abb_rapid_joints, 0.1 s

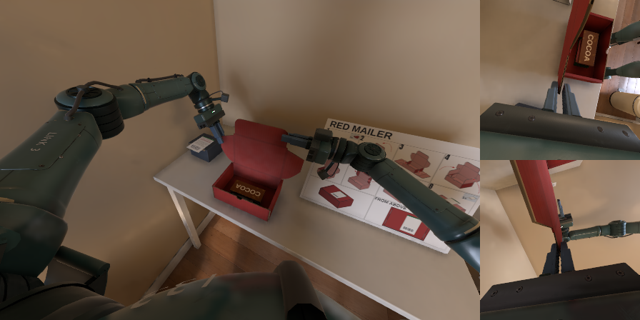R joints 55 34 -56 88 137 -37 107, 549 0 248, 21 98 0, -98 21 1, 6. L joints 97 33 -105 49 128 -85 -89, 595 231 170, -10 -44 -89, -98 21 0, 11. Torso joints 354. Base. Camera 111 23 511, 73 21 -65, 27 -96 0
T_ROB_R: MoveAbsJ [54.9,34.4,-55.7,87.9,136.8,-37.0,107.5], vmax, fine, tool0;
T_ROB_R: g_MoveTo 5.6;
T_ROB_L: MoveAbsJ [96.7,32.6,-104.6,48.6,128.3,-85.1,-89.4], vmax, fine, tool0;
T_ROB_L: g_MoveTo 10.8;
Set_torso [353.7];
Set_base [0.0,0.0,0.0];

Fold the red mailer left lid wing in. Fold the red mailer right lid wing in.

T_ROB_R: MoveAbsJ [54.9,34.4,-55.7,88.0,136.8,-36.9,107.5], vmax, fine, tool0;
T_ROB_R: g_MoveTo 5.7;
T_ROB_L: g_MoveTo 8.3;
Set_base [0.0,-0.1,0.0];
